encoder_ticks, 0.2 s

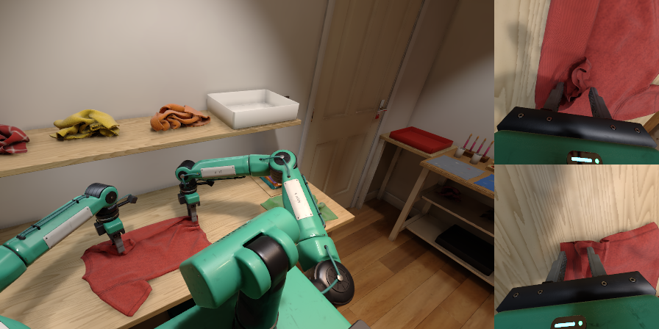R joints 112 22 -116 81 -60 82 -36, 640 -116 28, -14 0 -99, -99 7 14, 38. L joints 101 35 -94 90 104 -94 -26, 617 172 41, -11 -3 -99, -98 -17 11, 47. Torso joints 396. Base. Camera -118 170 757, 70 -51 -51, -56 -83 7
3325,2304,727,2967,1363,2986,1638,38,3192,2451,975,3069,3235,978,1757,47,396,0,0,2048

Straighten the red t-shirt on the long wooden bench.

3326,2304,727,2967,1365,2988,1640,38,3193,2452,975,3069,3235,978,1759,47,396,0,0,2048
